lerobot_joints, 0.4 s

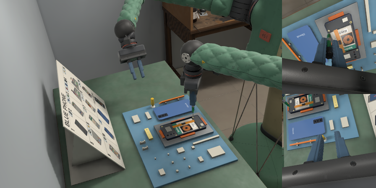R joints 108 59 -104 110 -58 48 -34, 765 -188 158, 19 68 -71, 96 -26 0, 24. L joints 107 35 -99 114 102 -85 -153, 671 45 116, 0 0 -100, 77 63 0, 12. Torso joints 540. Camera 1265 716 829, -39 -70 -60, -83 55 -10
{"right_j1.pos": 107.5, "right_j2.pos": 59.0, "right_j3.pos": -103.9, "right_j4.pos": 110.4, "right_j5.pos": -58.4, "right_j6.pos": 47.8, "right_j7.pos": -34.0, "right_grip.pos": 22, "left_j1.pos": 106.6, "left_j2.pos": 35.2, "left_j3.pos": -99.3, "left_j4.pos": 114.1, "left_j5.pos": 102.1, "left_j6.pos": -84.8, "left_j7.pos": -153.3, "left_grip.pos": 11, "t1.pos": 540.1}

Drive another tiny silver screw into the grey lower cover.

{"right_j1.pos": 107.5, "right_j2.pos": 59.0, "right_j3.pos": -103.9, "right_j4.pos": 110.4, "right_j5.pos": -58.4, "right_j6.pos": 47.9, "right_j7.pos": -34.1, "right_grip.pos": 22, "left_j1.pos": 105.8, "left_j2.pos": 35.2, "left_j3.pos": -98.6, "left_j4.pos": 114.2, "left_j5.pos": 101.6, "left_j6.pos": -85.3, "left_j7.pos": -160.7, "left_grip.pos": 0, "t1.pos": 539.9}
